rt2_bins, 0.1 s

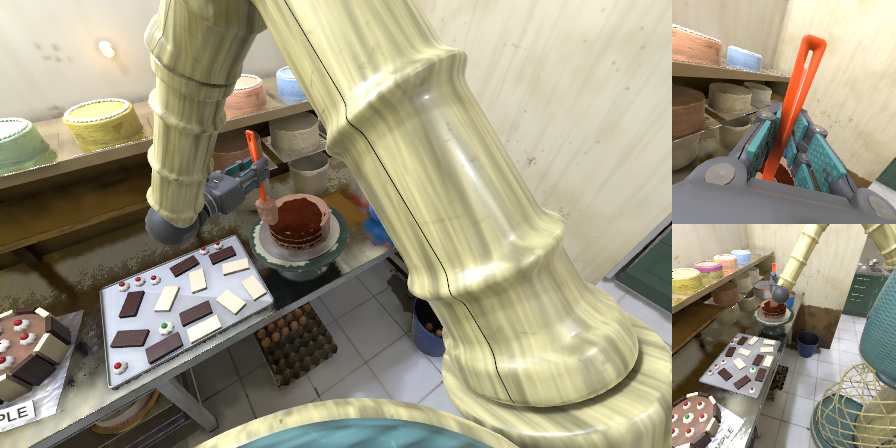R 751 -42 1263, 65 -76 -3, -76 -65 0, 18. Base. Camera 128 -25 1642, 69 -24 -69, -32 -95 0

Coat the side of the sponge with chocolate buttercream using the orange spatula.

0 123 131 128 128 129 122 254 128 128 128
